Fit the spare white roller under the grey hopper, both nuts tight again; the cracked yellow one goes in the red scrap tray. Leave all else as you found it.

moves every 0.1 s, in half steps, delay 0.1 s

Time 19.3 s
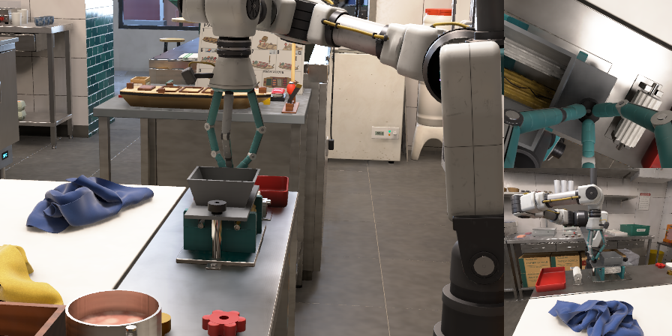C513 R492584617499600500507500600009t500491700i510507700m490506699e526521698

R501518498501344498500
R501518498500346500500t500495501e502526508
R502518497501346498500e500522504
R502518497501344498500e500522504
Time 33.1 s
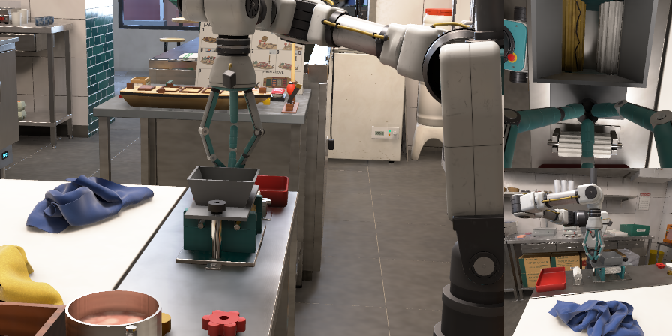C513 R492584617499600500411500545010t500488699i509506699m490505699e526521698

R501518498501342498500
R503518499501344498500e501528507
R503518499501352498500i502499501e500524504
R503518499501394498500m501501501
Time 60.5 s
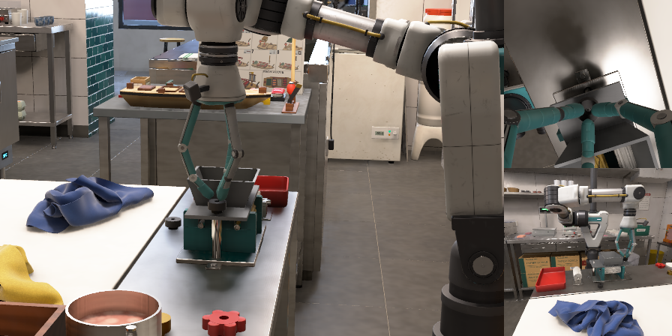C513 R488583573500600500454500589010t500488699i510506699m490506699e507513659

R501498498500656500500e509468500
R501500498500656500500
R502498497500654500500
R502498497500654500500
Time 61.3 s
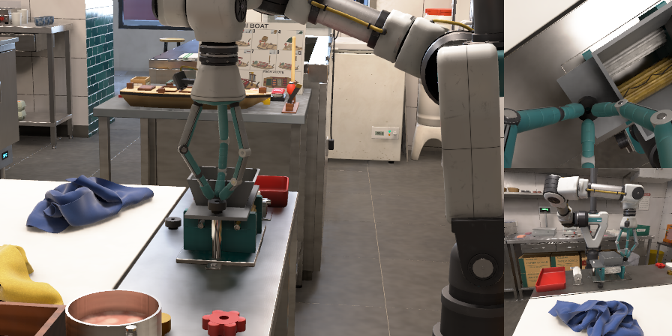C513 R488583573500600500597500525010t500488699i510506699m490506699e510502659

R501500498500656500500
R501498498500654500500
R502500497500654500500
R501500498500654500500
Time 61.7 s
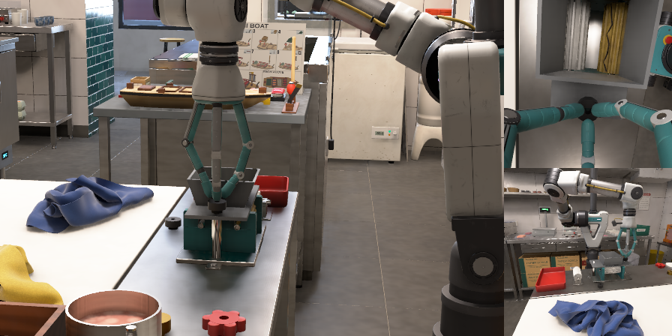C513 R488583573500600500580500440010t500488699i510506699m490506699e513495657

R502498497500654500500
R504498497500646500500
R501498498500606500500
R501498498500558500500
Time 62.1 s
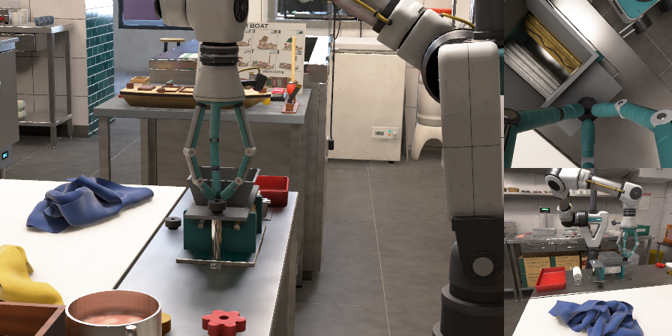C513 R488583573500600500504500400010t500488699i510506699m490506699e517487654

hold
hold
hold
hold
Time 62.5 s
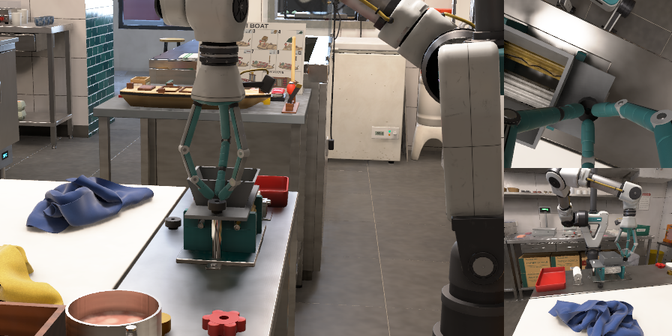C513 R488583573500600500479500402010t500488699i510506699m490506699e518485653

R501510498
R501518498
R501520498
R501516498500492500500
R501516498501450498500
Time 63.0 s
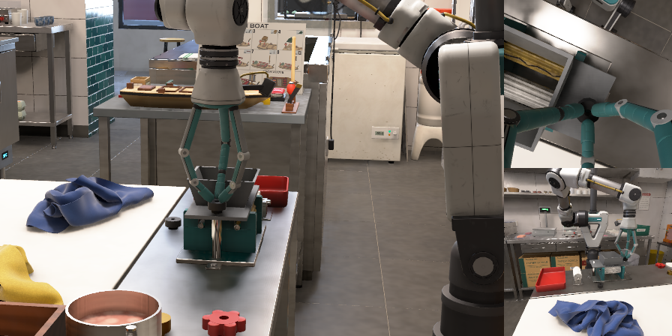C513 R488584573499600500479500402010t500488699i510506699m490505699e517486653

R501516498501402498500i500500501
R501516498501366498500t500501501m500501501
R501516498500350500500
R501516498500346500500i501500501e479550518
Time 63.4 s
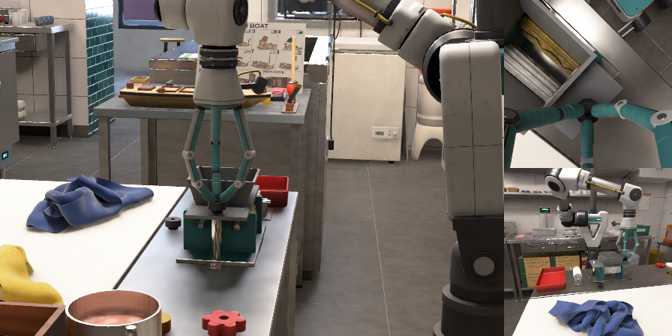C513 R488584573500600500521500402010t500488699i509506699m490505699e515490655

R500516496500344500500
R500516496503344499500i502500501m501501501
R502516497503342499500
R502516497501344498500m501501501
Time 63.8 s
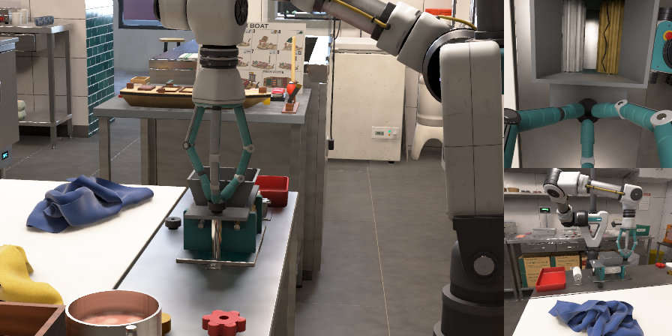C513 R488584573499600500589500455010t500489699i509506699m490505699e512497657

R502516497501344498500
R501518498500344500500i501500501m500502501
R501518498500342500500e486540508
R503518499500344500500e488542509
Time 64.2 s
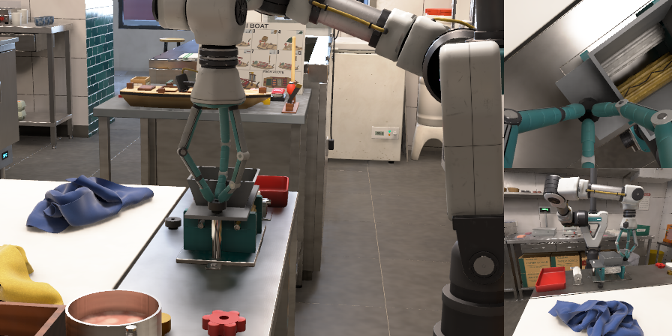C513 R487584573500600500591500541010t500489699i510506699m491506699e510504658

R501518498503344499500t500499501i501499502e489542508
R501518498503344499500e488542505
R501518498503344499500i501498502e490540506
R501518498500344500500m499501501e492536507
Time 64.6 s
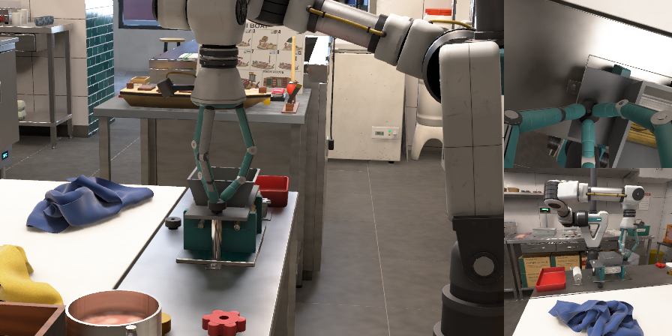C513 R488584573500600500525500597010t500490700i510507699m490506699e508509659

R501518498501344498500t500498500
R501518498501344498500i502497501
R501518498501342498500t500498500
R501518498500342500500t500498501
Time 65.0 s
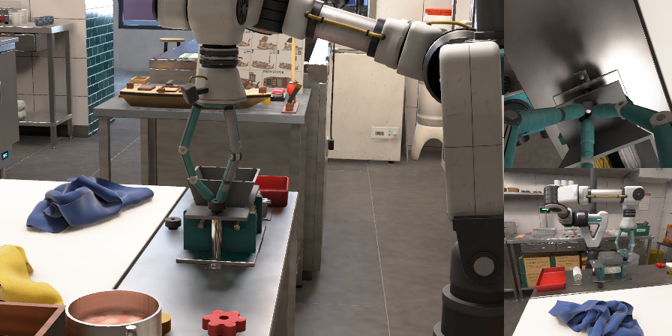C513 R488584573500600500440500580010t500489699i509507699m490505699e507514659

R501518498500344500500t500498501
R501518498502344501500i503497502m500503502
R501518498503344499500
R502518497503344499500i504497502e496524500
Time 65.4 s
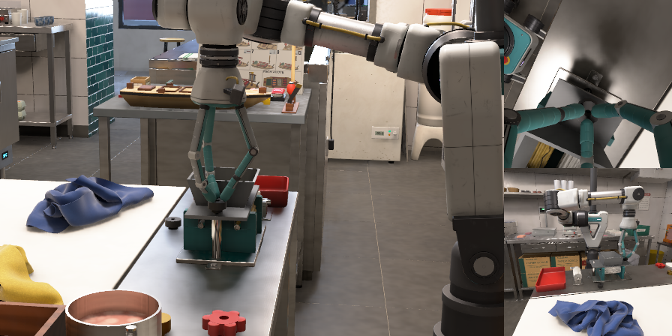C513 R488584573499600499400499504009t500489699i509506699m490504699e506518660

R501518498503352499500t500498501
R501518498501394498500m500504501
R501516498501440498500i504498501m500505501
R501506498
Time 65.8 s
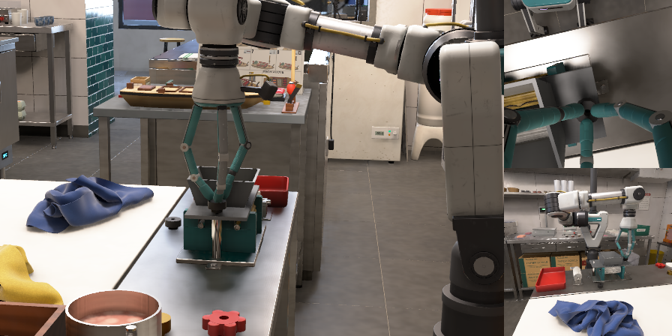C513 R487584573499600500430499429009t500488699i509505699m490504699e505520659

R503494499502502501500i505498501m500506501
R504492497500548500500
R504492497500598500500t500499501m499504501
R503494499500634500500t500501500i499502500m499498500
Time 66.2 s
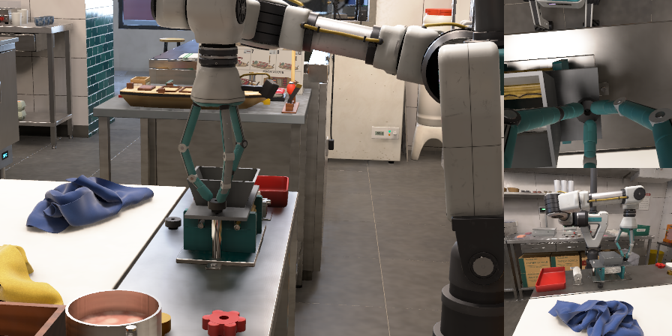C513 R487583573500600500431500427014t500487700i513503700m491509700e505520659

R501496498500650500500t500502499i497502499m500496499
R501498498500654500500i497502499e505478503
R501498498500656500500
R501498498500654500500
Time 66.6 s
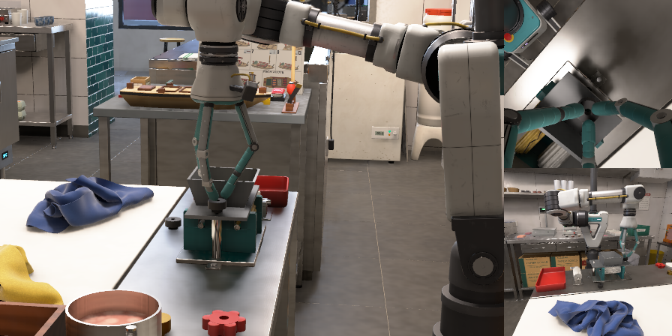C513 R488583573500600500400500499011t500489700i511505700m490506700e506517659

R501498498500654500500
R501500498500654500500e508472502
R501500498500656500500
R501500498500656500500
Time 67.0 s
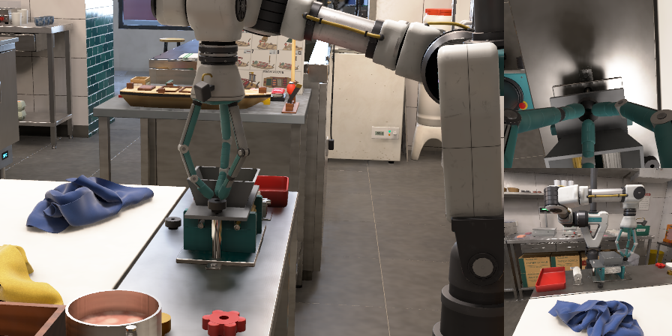C513 R488583573500600500437500577011t500489699i510506699m490506699e507513659

R502498497500656500500
R502498497500654500500
R502498497500654500500
R504500497500654500500e512464495
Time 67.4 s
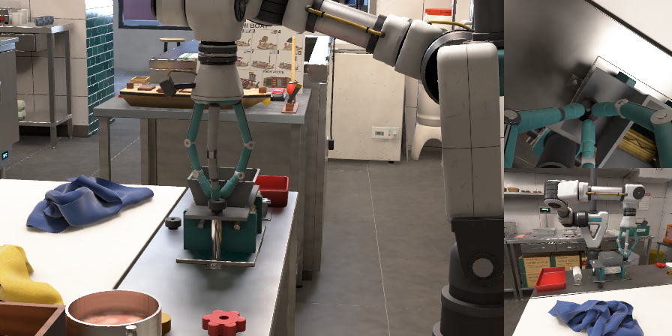C513 R487583573500600500521500598011t500489699i510506699m490506699e509508659

R503500499500656500500
R501498498500656500500
R501500498500656500500
R501498498500654500500
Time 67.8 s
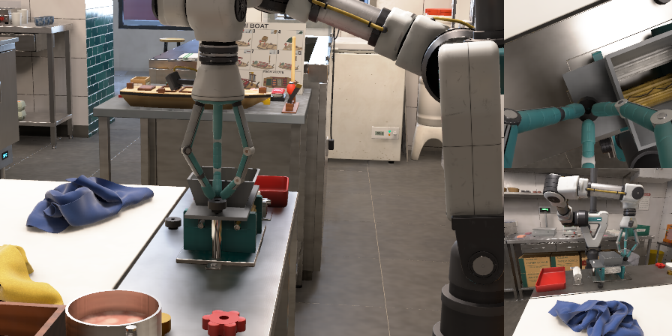C513 R488583573500600500590500544011t500489699i510506699m490506699e511502659

R502498497500654500500
R502498497500654500500e518456487
R501500498500656500500
R501498498500656500500
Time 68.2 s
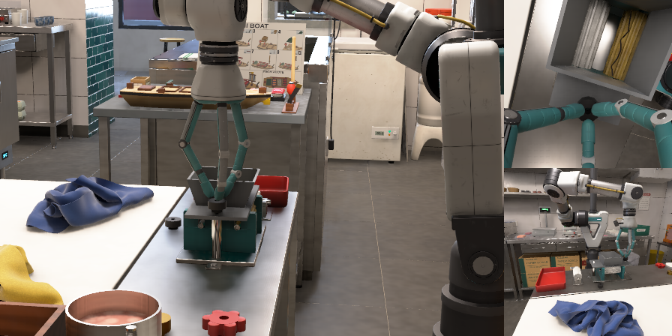C513 R488583573500600500591500458011t500489699i510506699m490506699e513495657

R501498498500656500500
R502498497500654500500
R501498498500646500500
R501498498500604500500
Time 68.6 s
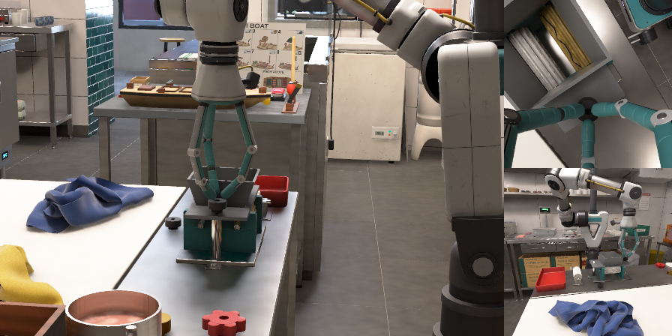C513 R488583573500600500523500403011t500489699i510506699m490506699e517487654

R501498498500558500500
hold
hold
hold
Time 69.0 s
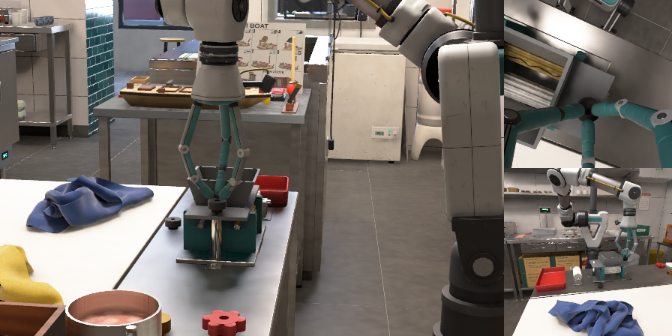C513 R488583573500600500477500403011t500489699i510506699m490506699e519483652

hold
R502508497
R502518497
R504520497
R501516498500490500500
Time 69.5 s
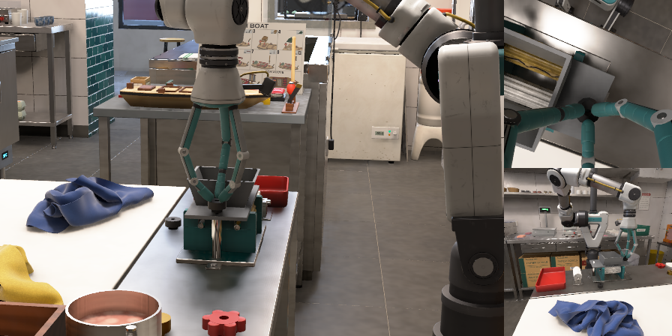C513 R487584573500600500477500403010t500489699i510505699m490506699e519483652

R501516498501450498500
R501516498501402498500
R501516498501366498500i500500501e475548520
R501516498500350500500
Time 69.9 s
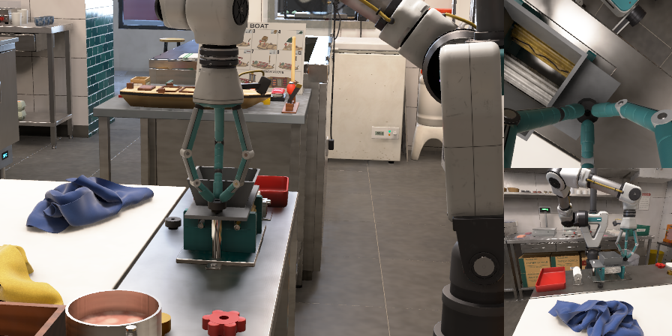C513 R488584573500600500509500400010t500489699i510506699m490506699e517486653

R501516498500344500500m501500501
R501516498500344500500t500500501
R501516498503344499500t500500501m501501501
R501516498503344499500
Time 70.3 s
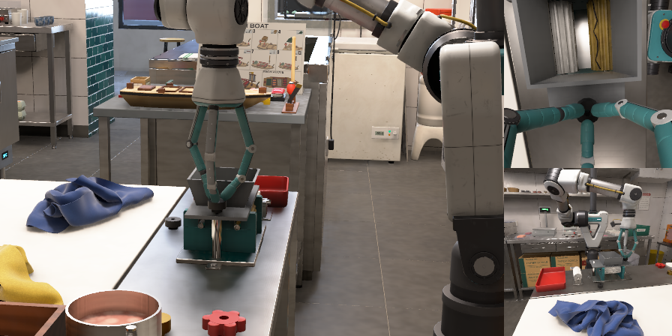C513 R488584573500600499583500444010t500489699i510506699m490505699e514493656

R502516497503344499500i500500501
R502516497500344500500t500499501m501501501e483548514
R502516497500344500500i500500501e485544510
R502516497500342500500e486544508
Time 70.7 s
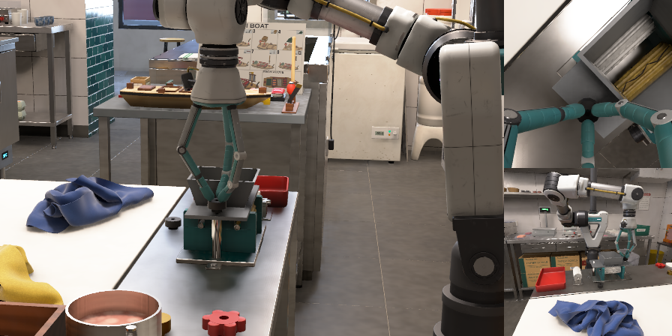C513 R488584573500600500596500529010t500489699i510506699m490506699e511501658

R502516497503342499500i500500502e487546507
R502518497503344499500e486548508
R502518497501344498500m501501501e487544507
R502518497501344498500t500498501
